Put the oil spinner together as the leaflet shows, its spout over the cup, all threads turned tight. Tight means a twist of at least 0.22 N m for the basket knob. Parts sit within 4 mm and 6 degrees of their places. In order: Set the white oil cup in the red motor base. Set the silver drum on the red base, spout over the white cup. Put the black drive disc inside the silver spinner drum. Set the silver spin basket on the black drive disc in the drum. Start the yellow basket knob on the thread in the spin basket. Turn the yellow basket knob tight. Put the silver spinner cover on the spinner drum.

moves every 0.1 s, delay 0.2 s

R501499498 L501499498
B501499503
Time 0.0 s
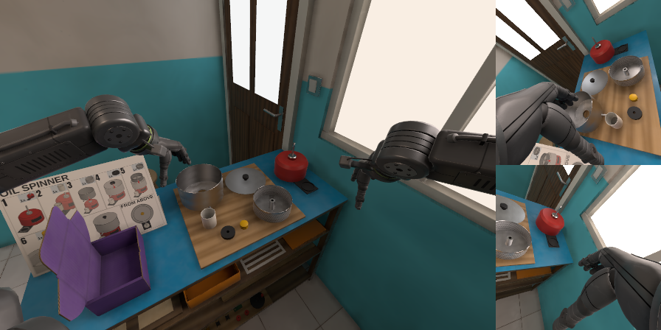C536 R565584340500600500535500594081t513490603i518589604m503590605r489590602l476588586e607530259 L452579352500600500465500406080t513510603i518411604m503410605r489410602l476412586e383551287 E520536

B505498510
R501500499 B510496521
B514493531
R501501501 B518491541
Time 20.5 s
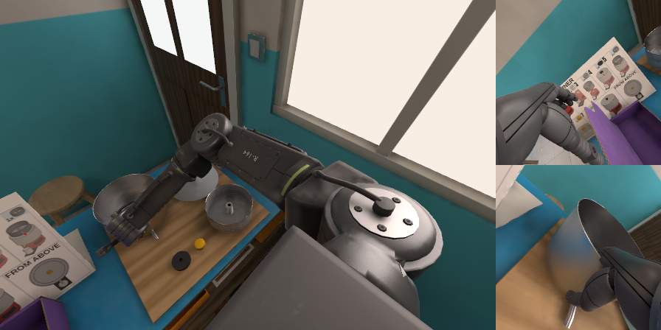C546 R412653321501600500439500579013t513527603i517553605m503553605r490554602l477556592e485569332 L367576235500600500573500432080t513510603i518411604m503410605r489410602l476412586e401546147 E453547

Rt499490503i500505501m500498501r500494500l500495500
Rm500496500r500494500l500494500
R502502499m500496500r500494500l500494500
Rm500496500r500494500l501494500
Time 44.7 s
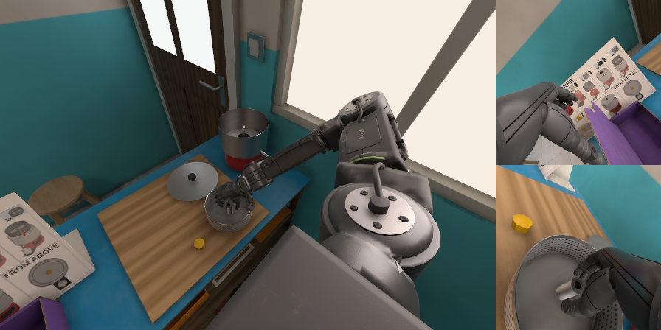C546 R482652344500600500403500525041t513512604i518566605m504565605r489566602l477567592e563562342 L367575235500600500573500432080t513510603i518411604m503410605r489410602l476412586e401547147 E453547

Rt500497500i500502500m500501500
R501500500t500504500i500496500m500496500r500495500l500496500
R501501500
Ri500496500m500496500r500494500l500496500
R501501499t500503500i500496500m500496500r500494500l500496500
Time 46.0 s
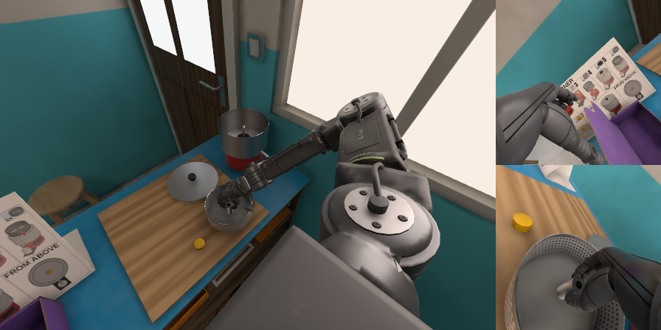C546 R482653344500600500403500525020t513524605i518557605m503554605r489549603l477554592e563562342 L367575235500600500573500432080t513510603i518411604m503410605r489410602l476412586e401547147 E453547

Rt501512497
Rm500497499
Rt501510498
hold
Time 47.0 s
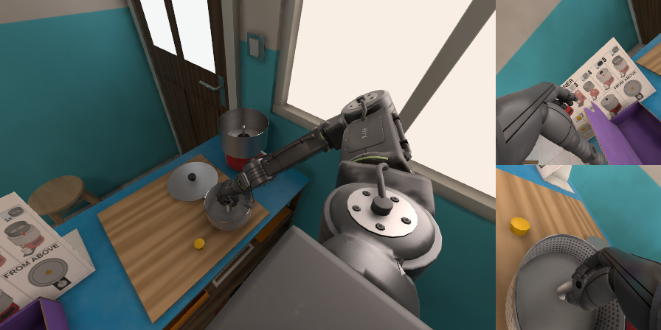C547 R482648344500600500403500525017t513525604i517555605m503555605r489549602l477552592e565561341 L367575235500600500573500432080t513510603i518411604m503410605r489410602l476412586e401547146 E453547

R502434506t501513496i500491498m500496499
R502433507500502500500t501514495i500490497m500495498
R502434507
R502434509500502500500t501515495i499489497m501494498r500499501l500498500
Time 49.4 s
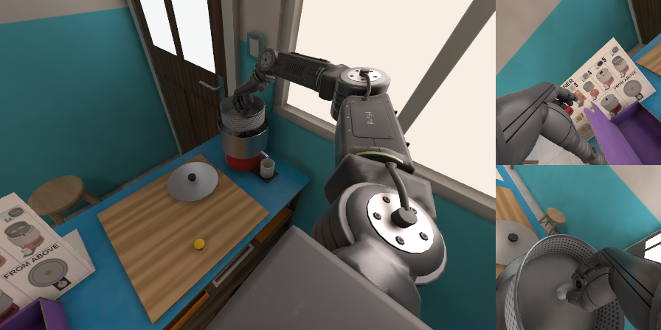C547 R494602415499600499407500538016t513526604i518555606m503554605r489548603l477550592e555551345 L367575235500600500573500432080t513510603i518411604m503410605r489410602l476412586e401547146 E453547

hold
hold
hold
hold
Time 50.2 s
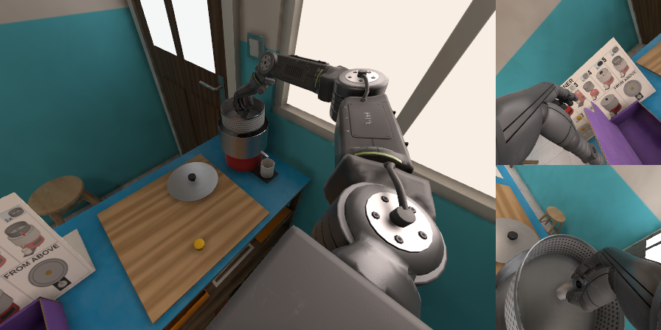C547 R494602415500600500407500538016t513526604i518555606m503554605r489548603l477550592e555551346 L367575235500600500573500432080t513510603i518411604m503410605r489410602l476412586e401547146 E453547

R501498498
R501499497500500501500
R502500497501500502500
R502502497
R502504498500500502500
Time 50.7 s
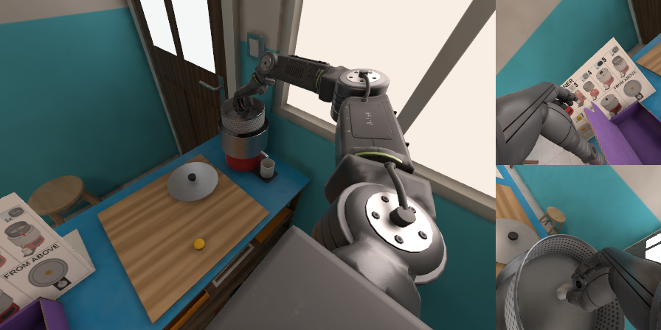C547 R494603415499600500407499538016t513526604i518555606m503554605r489548603l477550592e556551345 L367575235500600500573500432080t513510603i518411604m503410605r489410602l476412586e401547146 E453547

R501505498500500501500
R500505499t502514496
R500504499
R500504499
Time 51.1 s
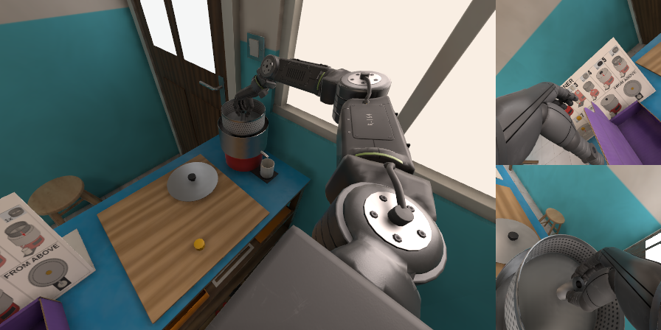C547 R494605415497600500407498538016t513526604i518555606m503554605r489548603l477550592e556552345 L367575235500600500573500432080t513510603i518411604m503410605r489410602l476412586e400547146 E453547

R501504498
R501505498
R501505498
R500504499
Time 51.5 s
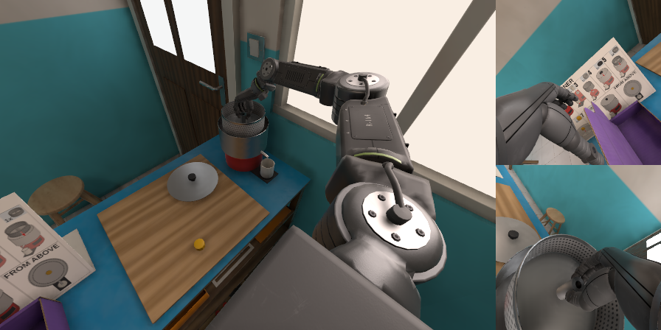C547 R494607415497600500407498538016t513525604i518555606m503554605r489548603l477550592e556553345 L367575235500600500573500432080t513510603i518411604m503410605r489410602l476412586e401547146 E453547

R500502499
hold
hold
hold
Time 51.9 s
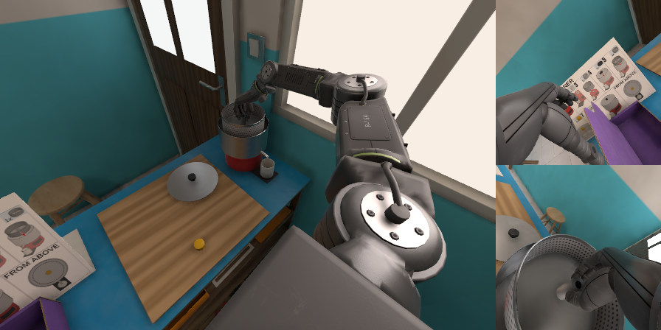C547 R494609415497600500407498538016t513525604i518555606m503554605r489548603l477550592e556553345 L367575235500600500573500432080t513510603i518411604m503410605r489410602l476412586e401547146 E453547

R501507498
R501517498
R500524498e493506503
R500526499e492507502
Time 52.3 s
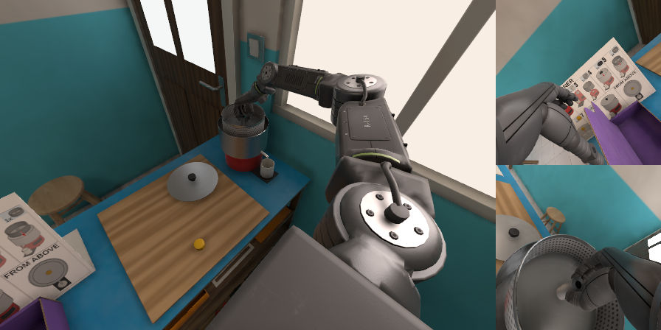C547 R494611415497600500407498538016t513525604i518555606m503554605r489548603l477550592e555554346 L367575235500600500573500432080t513510603i518411604m503410605r489410602l476412586e401547146 E453547

R500523498e493507502
R501518498e494508502
R501513498e495505501
R501509498
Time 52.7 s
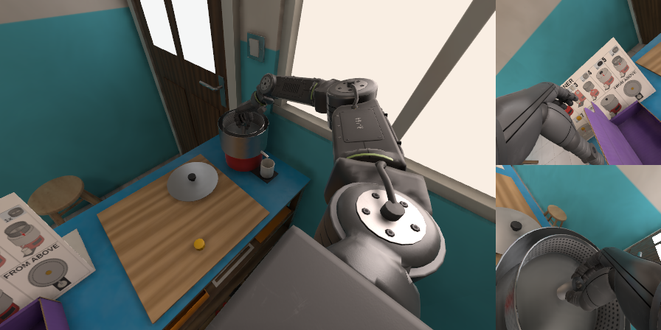C547 R494620415497600500407498538016t513525604i518555606m503554605r489548603l477550592e553557346 L367575235500600500573500432080t513510603i518411604m503410605r489410602l476412586e401547146 E453547

R501505498
hold
hold
hold
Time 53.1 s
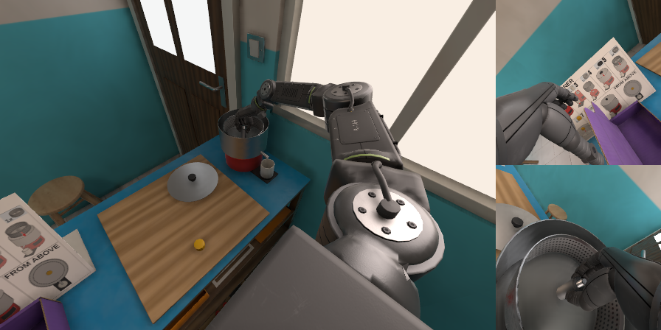C547 R494623415497600500407498538016t513526604i518555606m503554605r489548603l477550592e553558346 L367576235500600500573500432080t513510603i518411604m503410605r489410602l476412586e401547146 E453547

R500500498t500511497i500492498m500496499
Rt500504499i500497499m500498499
R500498498t500499500i500501500m500501500r500501500l500501500
R501495498t500499500m500501500r500502500l500502500
R501484499t501498500i500502500m500502500r500503500l500503500
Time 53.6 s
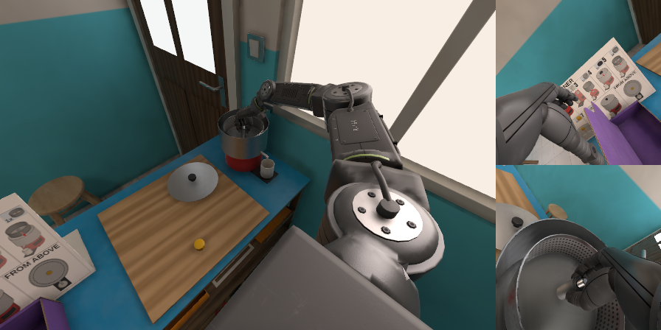C547 R494623415497600500407497538017t513525604i518555606m503554605r489548603l477550592e552558346 L367576235500600500573500432080t513510603i518411604m503410605r489410602l476412586e401547146 E453547

R500470497t501498500i500502500m500502500r500503500l500503500
R497455488500498500500t500494500i500506500m500505500r500507500l500507500
R492447475500496500500t500489500i500510500m500510500r500515500l499516500
R486451457500493500500t499485500i500514500m500514500r500519500l498520500
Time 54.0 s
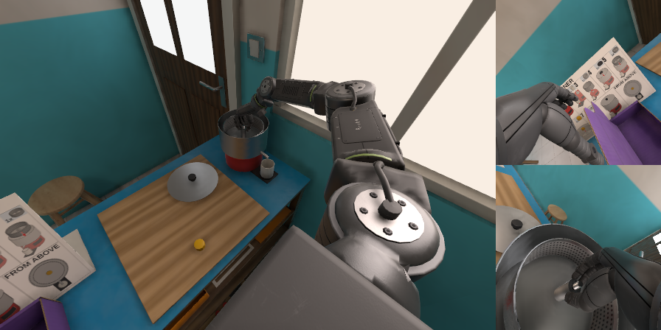C547 R494617414497600500407498538022t513523604i518558606m503557606r489552603l477553592e555555345 L367576235500600500573500432080t513510603i518411604m503410605r489410602l476412586e401547146 E453547

R481462442500492500500t500485500i500513500m500514500r501515500l500515500
R478479432500491500500r500511499l501508499
R476494427500491500500t500495500l501503499
R476509426499490500500l500502499
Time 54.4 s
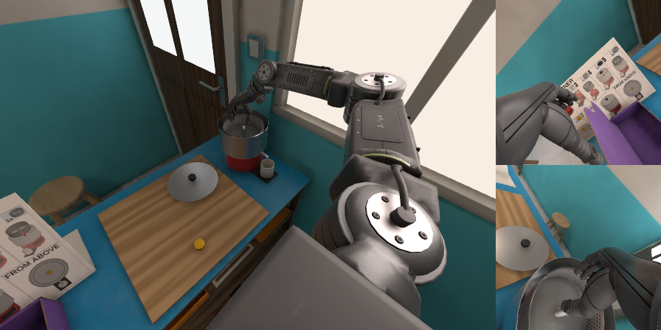C547 R489602400498600501405498530053t513507605i518573606m503572606r489571603l476574592e566551341 L367576235500600500573500432080t513510603i518411604m503410605r489410602l476412586e400547146 E453547

R476520428499490499500r500501500
R477531430499490499500
R478538433499490500500
R479542435499490500500e490503506 Le501500500
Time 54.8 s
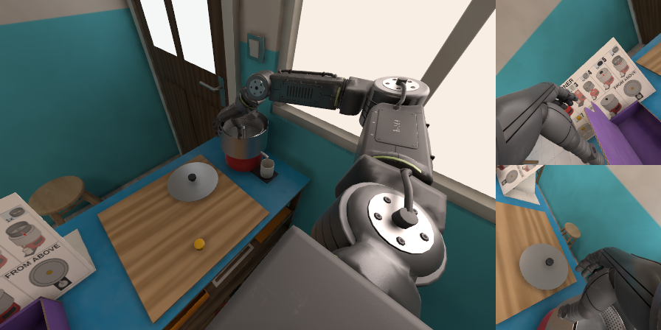C546 R481605376499600501402499520058t513504605i518575606m503575606r489575602l478573592e570553339 L367576235500600500573500432080t513510603i518411604m503410605r489410602l476412586e400547147 E453547

R480545436499490500500e484503509
R480545437499490500500
R480546437499490500500
R480545437499490500500
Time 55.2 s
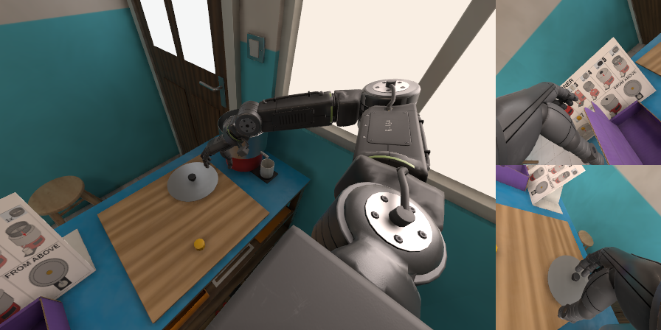C546 R473620354499600501400499508058t513504605i518575606m503575606r489575602l478573592e566554342 L367576235500600500573500432080t513510603i518411604m503410605r489410602l476412586e400547147 E453547

R480545437499490500500
R481543439499491500500
R482541443500491500500
R484536450500492501500
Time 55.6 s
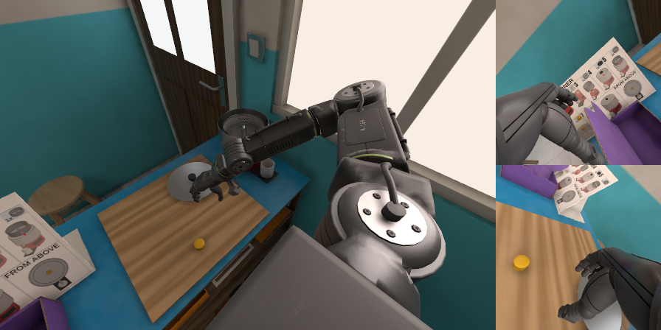C546 R466636332500600500400500497058t513504605i518575606m503575606r489575602l478573592e554560346 L367575235500600500573500432080t513510603i518411604m503410605r489410602l476412586e401547147 E453547

R487531458500494501500
R492526471500496501500
R496521483
R498513492e490507500
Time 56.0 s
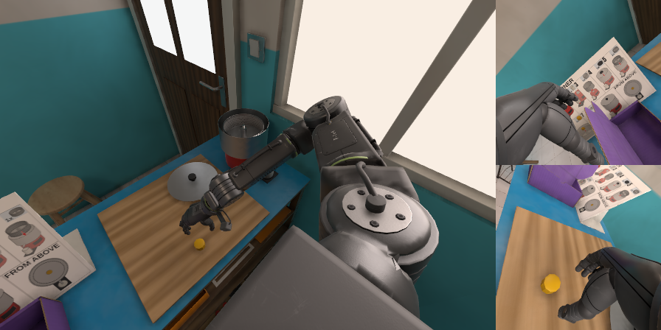C546 R461648316500600500401500488058t513504605i518575606m503575606r489575602l478573592e543571347 L367576235500600500573500432080t513510603i518411604m503410605r489410602l476412586e401547147 E453547

R500506497e495501501
Re495498501
hold
hold
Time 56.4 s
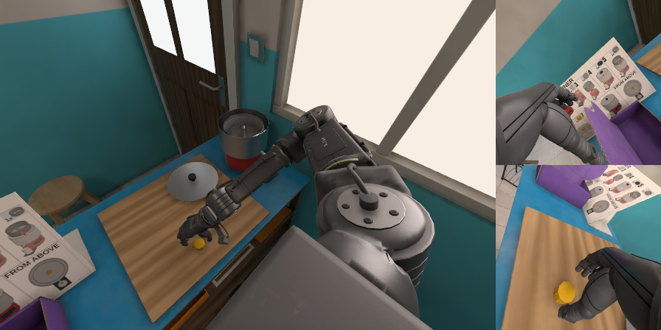C546 R460652313500600500401500487058t513504605i518575606m503575606r489575602l478573592e541573346 L367575235500600500573500432080t513510603i518411604m503410605r489410602l476412586e401547147 E453547

hold
R501508500t500505500i500497500m500495500r500495500l499498500
R501516501l499498500
R501520500t500505500m500495500r500495500l499498499
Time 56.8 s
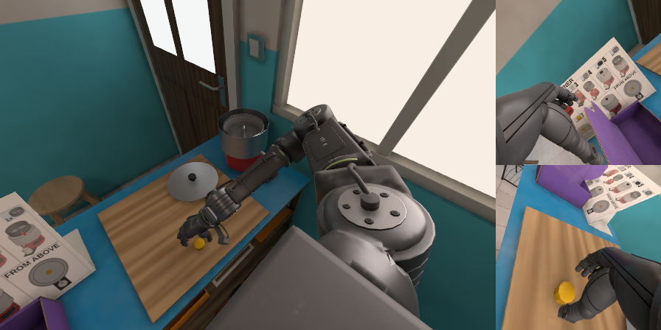C546 R460653313500600500401500487058t513504605i518575606m503575606r489575602l478573592e541572347 L367575235500600500573500432080t513510603i518411604m503410605r489410602l476412586e401547147 E453547

R500517500t500504500i500497500m500495500r500495500
Rt500504500m500495500r500495500
R501504500t500504500i500497500m500494500r500495500l500498499
Rt500504500i500497500m500494500r500495500l500495500
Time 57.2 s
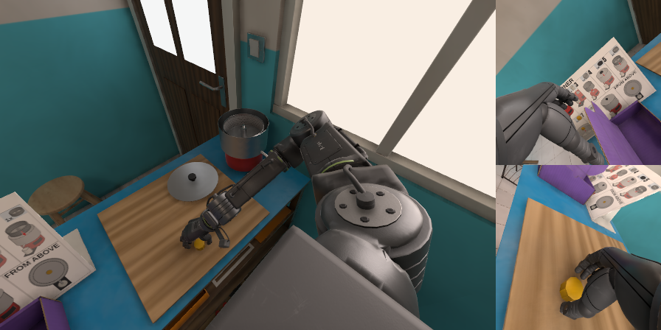C546 R459659313500600500401500487046t513510605i518571606m503567606r489567602l477570592e539576346 L367575235500600500573500432080t513510603i518411604m503410605r489410602l476412586e401547147 E453547

Rt500504500i500496500m500494500r500495500l500494500
Rt500504500i500496500m500494500r500495500l500494500
R501500499t500504500i500495500m500494500r500495500l500495500
Rt500504500i500494500m500494500r500495500l500495500
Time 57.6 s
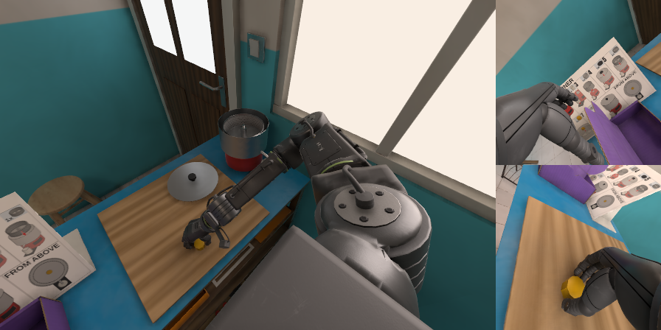C546 R460660313500600500401500487036t513515605i518567606m503560606r489561602l477564592e540576346 L367575235500600500573500432080t513510603i518411604m503410605r489410602l476412586e401547147 E453547

Rt500504500i500494500m500494500r500495500l500495500
Rt500499500i500493499m500499499r500495500l500495500
Ri500493500r500495500l500495500
Ri500494500r500495500l500495500
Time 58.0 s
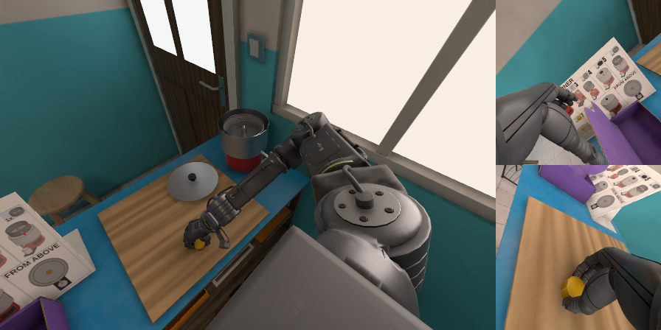C546 R460660313500600500401500487029t513516605i518559606m503556606r489555602l477558592e540577346 L367575235500600500573500432080t513510603i518411604m503410605r489410602l476412586e401547147 E453547

Rt500502500i500499500m501499500r500497500
Rt500509499i500499499m501498500
Rt501514497i499497498m500496499
Rt501516497i499493498
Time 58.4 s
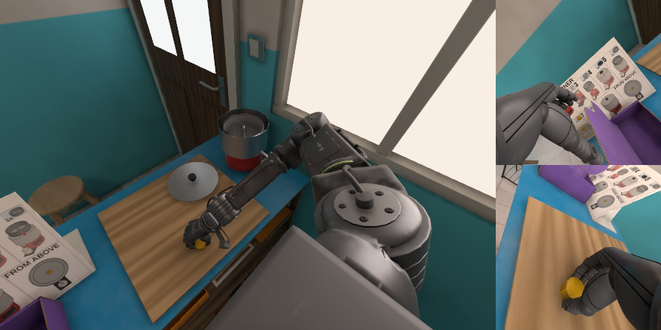C546 R460660313500600500401500487029t513515605i518557606m504556606r489551602l477553592e540577346 L367575235500600500573500432080t513510603i518411604m503410605r489410602l476412586e401547147 E453547

Rt500510498i499494498
Rt500508499
Ri500494499
hold
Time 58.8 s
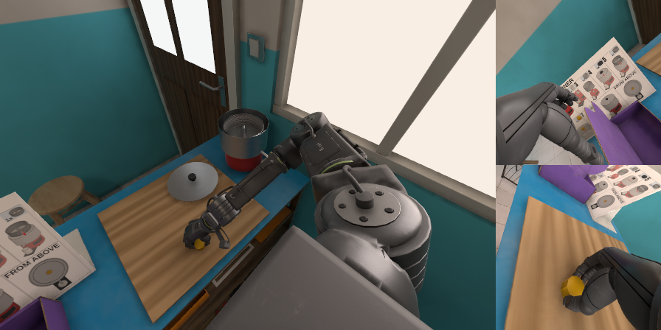C546 R460660313500600500401500487027t513518604i517557605m503556605r489551602l477553592e540577345 L367575235500600500573500432080t513510603i518411604m503410605r489410602l476412586e401547147 E453547

hold
R501500501
hold
R501500501
hold
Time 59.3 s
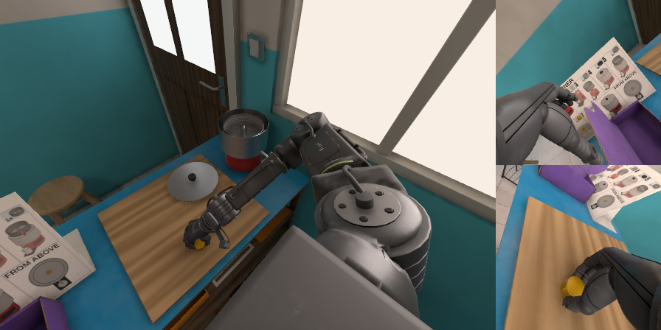C546 R460660313500600500401500487027t513517605i518557605m503556605r489551602l477553592e540577346 L367575235500600500573500432080t513510603i518411604m503410605r489410602l476412586e401547147 E453547

hold
R501487501
R503473504
R507460517500501500500
R512452531500502500500
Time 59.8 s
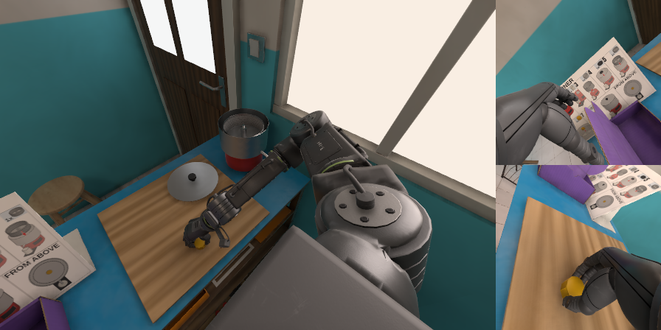C546 R460656314500600500401500487027t513517605i518557605m503556605r489551602l477553592e541574346 L367575235500600500573500432080t513510603i518411604m503410605r489410602l476412586e401547147 E453547

R515448543500503500500t499511498
R518447549500504500500t500512497i500493498m501496498
R518447552500505500500t500514497m501495498
R519447553499505500500
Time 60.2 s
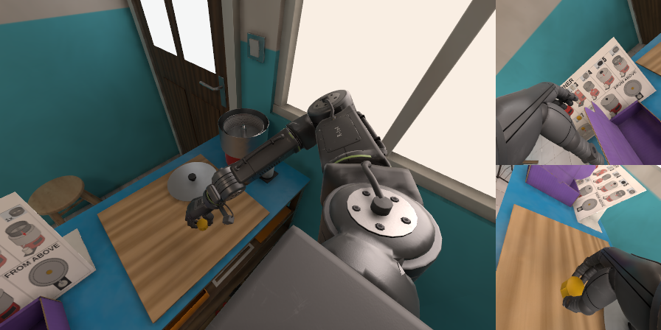C546 R464639327500600501401500490027t512517605i518557605m503556605r489551602l477553592e551560347 L367575235500600500573500432080t513510603i518411604m503410605r489410602l476412586e401547147 E453547

R518447553499505500500
R519447553500504500500t501513497
R519449555500504500500
R521452557500504500500
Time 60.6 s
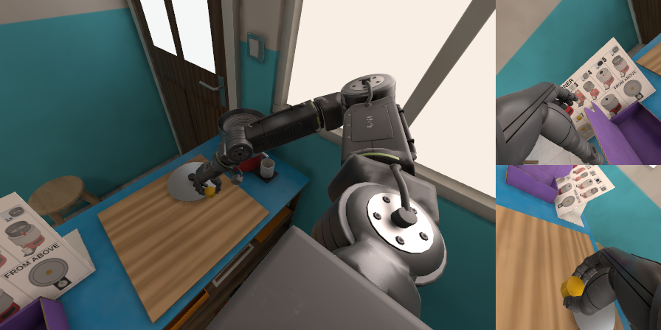C546 R470621345500600500400500496026t512518604i518557605m503556605r489551602l477553592e563552343 L367575235500600500573500432080t513510603i518411604m503410605r489410602l476412586e401547147 E453547

R522459561500505500500
R523466564500505499500
R524475567500505499500
R524483570500505500500
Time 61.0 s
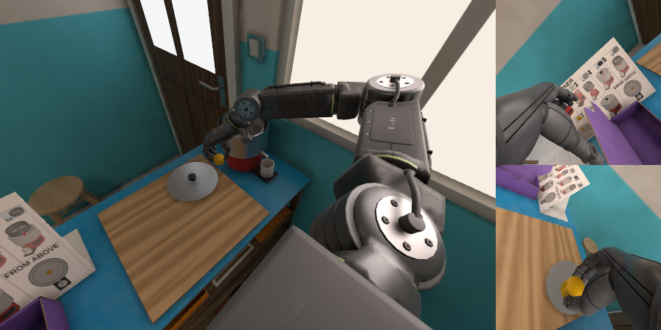C546 R477606366500600500400500501026t513518604i518557605m503556605r489551602l477553592e568551340 L367575235500600500573500432080t513510603i518411604m503410605r489410602l476412586e400547147 E453547

R525492572501505500500e482494508
R525498572501505500500
R524504569501505499500
R523509565501504499500
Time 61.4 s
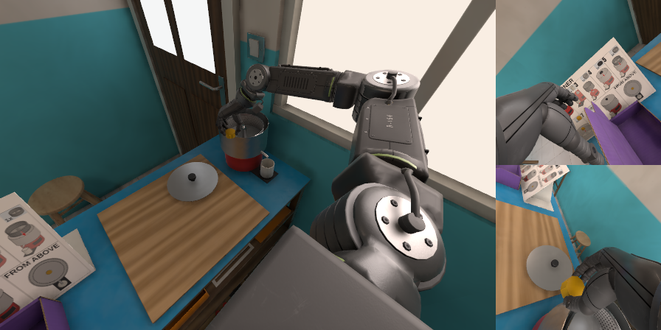C547 R485602391499600499400499507026t513518604i518557605m503556605r489551602l477553592e563549342 L367575235500600500573500432080t513510603i518411604m503410605r489410602l476412586e400547147 E453547

R519515555502504499500
R515519543
R510521528
R507519517501502499500
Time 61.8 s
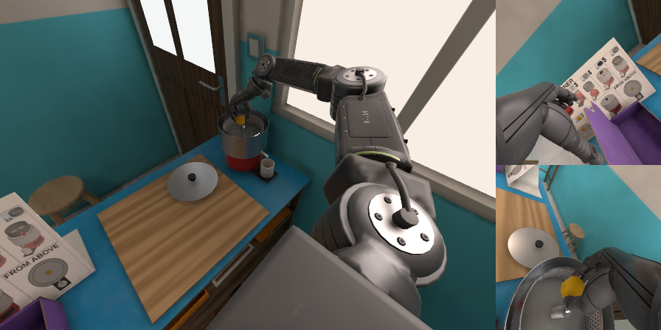C547 R492606410499600499401499511026t513518604i518557605m503556605r489551602l477553592e551551347 L367575235500600500573500432080t513510603i518411604m503410605r489410602l476412586e401547146 E453547

R504514508
Rt501510498
Rt501508499i499494499m500496499
hold
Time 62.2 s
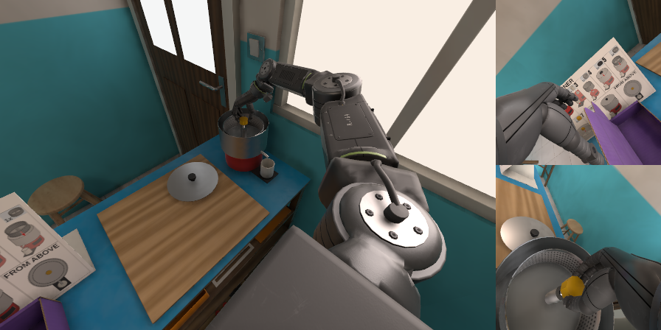C547 R494611415500600500401500512026t513518604i518557605m503556605r489551602l477553592e546555348 L367575235500600500573500432080t513510603i518411604m503410605r489410602l476412586e401547146 E453547

Ri499495499
hold
hold
hold
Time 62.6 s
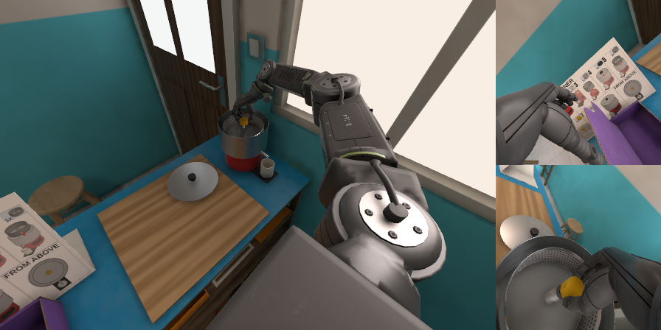C547 R494612415500600500401500513027t513517605i517557605m503556605r489551602l477553592e545555348 L367575235500600500573500432080t513510603i518411604m503410605r489410602l476412586e401547146 E453547

R500499498
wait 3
R500499498500500501500
R499501498499500502500
R499503498
R500504498499500501500
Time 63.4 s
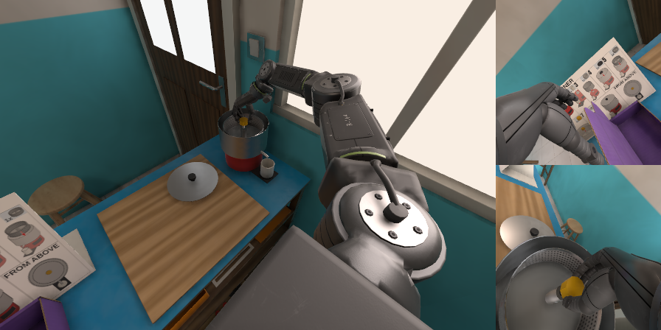C547 R494612415499600500401499513027t513517605i517557605m503556605r489551602l477553592e546555348 L367575235500600500573500432080t513510603i518411604m503410605r489410602l476412586e401547146 E453547

R500505498
R500505498
R501506499
R501506499
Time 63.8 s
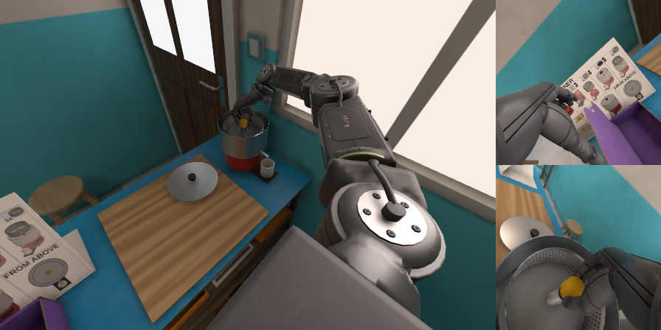C547 R493614415499600499401499513027t513517605i517557605m503556605r489551602l477553592e545556348 L367575235500600500573500432080t513510603i518411604m503410605r489410602l476412586e401547146 E453547

R501506499
R500499498t500510498
Rt501512498i500494499
hold
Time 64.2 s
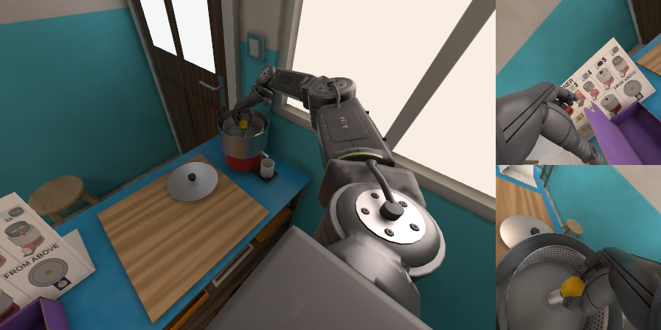C546 R493615415498600499401499513027t513517605i517557605m503556605r489551602l477553592e544557348 L367575235500600500573500432080t513510603i518411604m503410605r489410602l476412586e401547147 E453547

R501499499
Ri500494498
hold
Rt501510498
R501499499500511500500
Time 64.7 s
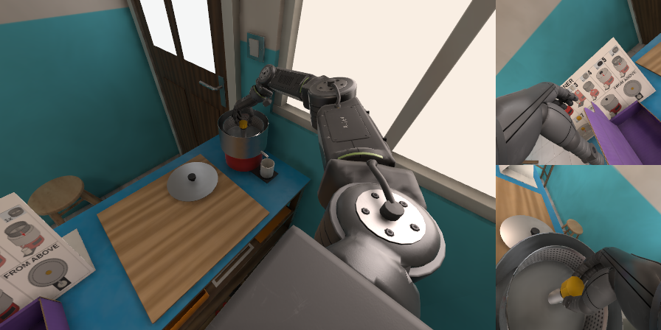C547 R493615415499600499401499513026t513517605i518557605m503556605r489551602l477553592e544557348 L367575235500600500573500432080t513510603i518411604m503410605r489410602l476412586e401547146 E453547

R501500499500528500500
R501500499500543500500i500495499
R501500498500550500500
R501500498501552501500t501512497i499493498m500495498
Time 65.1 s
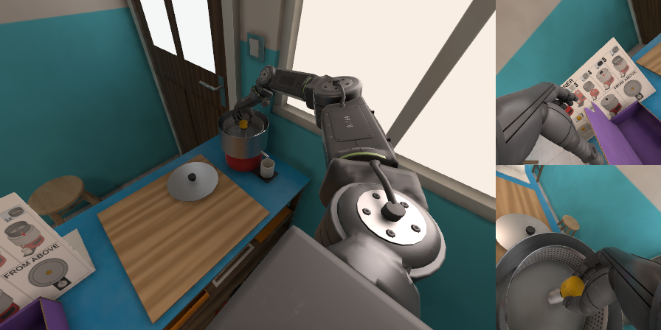C547 R494615415499600499405500531027t513517605i518557605m503556605r489551602l477553592e552554347 L367575235500600500573500432080t513510603i518411604m503410605r489410602l476412586e401547146 E453547

R500500498501552501500t502513497i499491498m500494498
R500500499501552501500e504497499
R500500499501555501500
R501500500501562500500m501493498
